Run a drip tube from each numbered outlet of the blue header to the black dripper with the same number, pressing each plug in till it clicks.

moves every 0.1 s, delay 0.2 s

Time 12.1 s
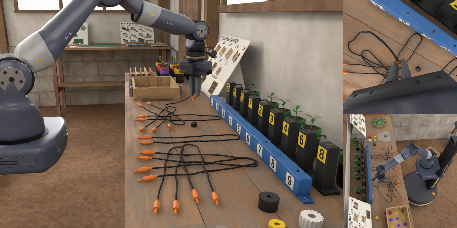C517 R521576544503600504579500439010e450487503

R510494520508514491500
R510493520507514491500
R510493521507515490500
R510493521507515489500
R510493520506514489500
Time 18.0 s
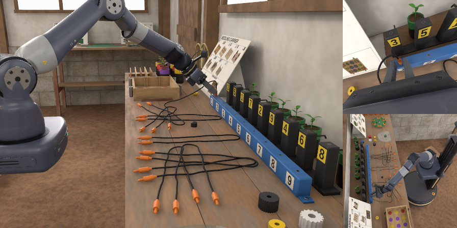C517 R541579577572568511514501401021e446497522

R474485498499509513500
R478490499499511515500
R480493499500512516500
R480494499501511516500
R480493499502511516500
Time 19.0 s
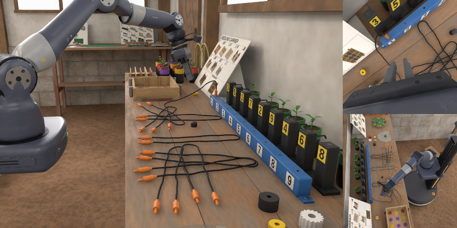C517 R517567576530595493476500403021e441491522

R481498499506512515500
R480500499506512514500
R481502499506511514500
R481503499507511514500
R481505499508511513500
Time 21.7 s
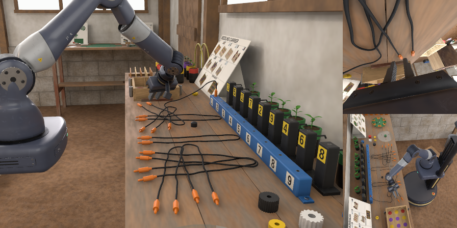C517 R479588578463571561414500449021e449488508

R492510511
R496510505
R498508501
R499506499500499499500
R499505499
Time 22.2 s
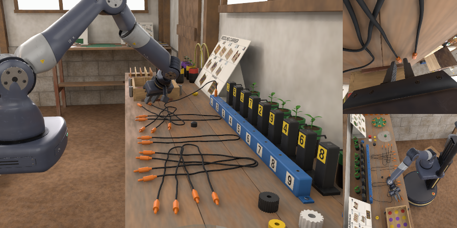C517 R475593584460571559417499444021e449492514

R499502499500500500500
hold
hold
R499501499500500500479
hold
hold
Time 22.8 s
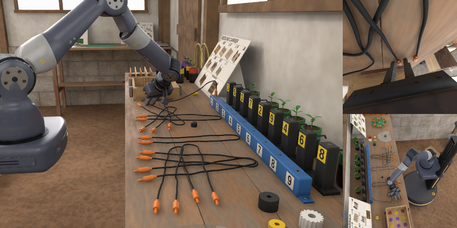C517 R475595584460571558417500444021e450494514

hold
hold
hold
R499486498496500498500
R500471497492499495500
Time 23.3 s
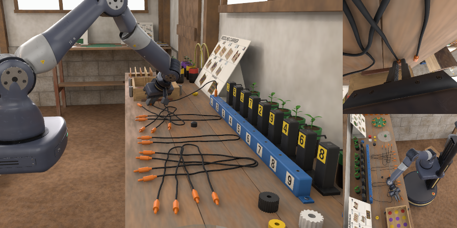C517 R475595584461571559417500444011e450494514

R507467493489496492500
R514474487488493491500
R520482484488490491500
R522489482489488491500
R524494481489488490500
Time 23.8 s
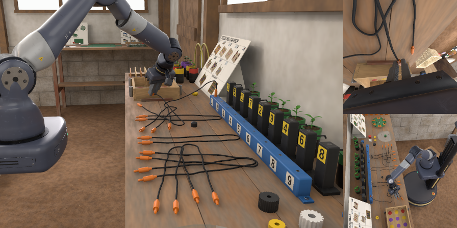C517 R479582580466584543422500438011e444486512

R524494480490488490500
R523493481491488489500
R523494481491489489500
R524493481491489489500
R524494481492488488500
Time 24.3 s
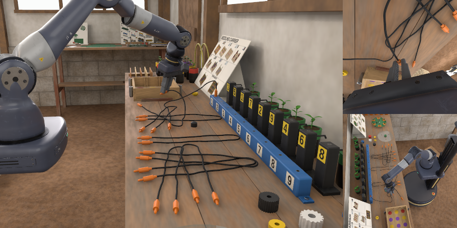C517 R492579571477595519438500422011e445487513

R523494481493488488500
R523494481493488488500
R524493480493488487500
R524493480494488486500
R524493480495488486500
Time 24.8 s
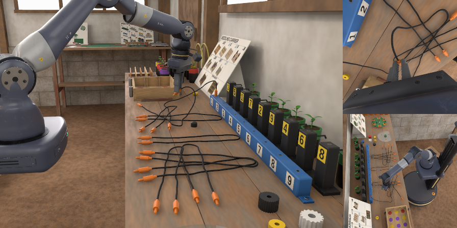C517 R506576561496600502457500410011e445487512

R524494481496489487500
R524493481496489486500
R524493481496488486500
R524493481497488486500
R525493481498488485500
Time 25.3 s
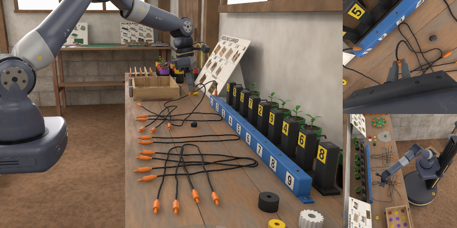C517 R519573551522597495477500403011e443483509

R524493481499488485500
R524493480499488486500
R525494481500489486500
R525495482501489485500
R527502485501490485500
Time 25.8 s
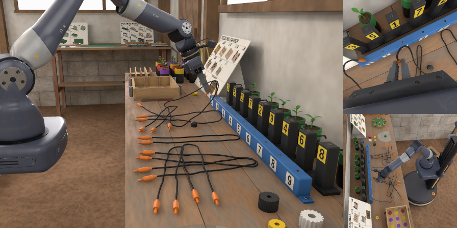C517 R533570541547588500500500400011e442478503

R528509488501492485500
R524514494501496488500
R517515499502499491500
R510512501501500494500
R505506500
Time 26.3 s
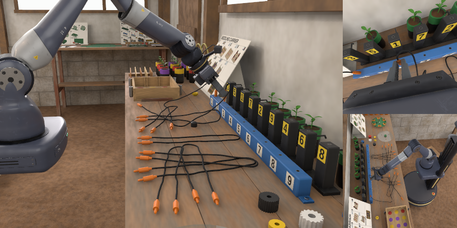C517 R547574535567574509514500401011e446480499

R501501500
R499499499501500499500
R499499499
R499499499500500500500
hold
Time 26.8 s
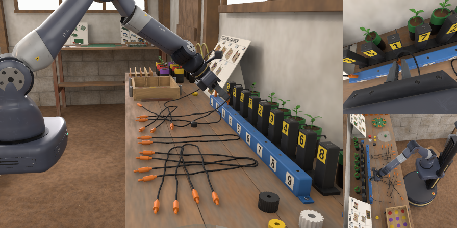C517 R550576536570571510514500401011e449483500

hold
hold
hold
hold
hold
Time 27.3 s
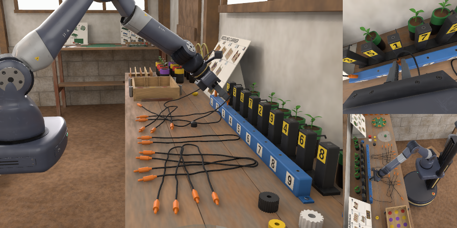C517 R550576536570571510514500401011e449483500

hold
hold
hold
hold
hold
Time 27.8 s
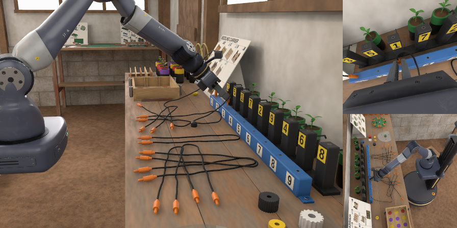C517 R550576536570571510514500401011e449483500

R500501499
R501504499
R501505499
R500505499
R499506498
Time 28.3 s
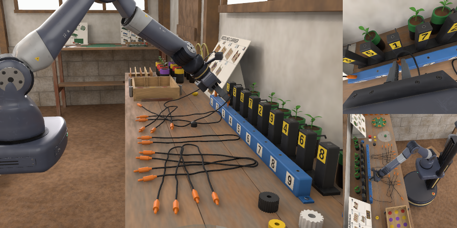C517 R550578536570571510514500401011e449484500

R498508498
R498510498
R498513498
R498515498
R498517498
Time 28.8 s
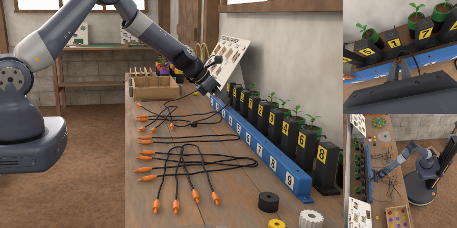C517 R550580536571570510514500401011e450485501

R498506499
R499498499
R499496499
hold
hold
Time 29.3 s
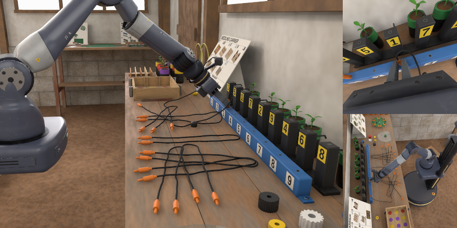C517 R550582536570571510514500401011e451486501

hold
hold
hold
hold
R499499499
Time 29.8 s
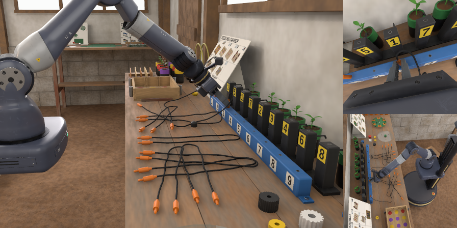C517 R550582536570571510514500401011e451486501

hold
R499499499500500500500
hold
hold
hold
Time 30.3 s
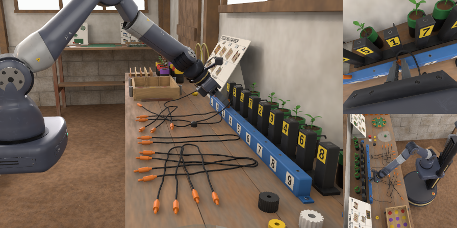C517 R550582536570571510514500401011e451486501

hold
hold
R499499499500500500510
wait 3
R497497499
R489487498
